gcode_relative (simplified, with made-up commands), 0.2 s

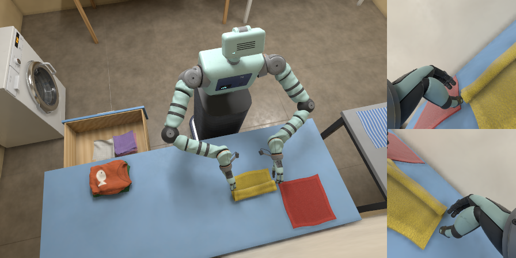R 588 -116 863, 17 11 -98, 98 0 18, 33, tips 12 17 105, 18 62 105, 4 63 105. L 617 134 855, 49 -9 -87, -87 0 -49, 29, tips 12 -19 104, 18 -60 106, 3 -60 105. Base. Camera 808 -386 2147, -42 10 -90, 22 98 0

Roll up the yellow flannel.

T1 G91 G1 X-5.5 Y3.4 Z-2.3 A-0.5 B1.7 C0.0 S33.2
T2 G91 G1 X-13.9 Y-10.8 Z2.2 A0.0 B6.4 C0.0 S32.0
T2 M100 (thumb) -0.1 0.9 0.0
T2 M100 (index) 0.0 -1.4 0.0
T2 M100 (middle) 0.0 -1.6 0.0
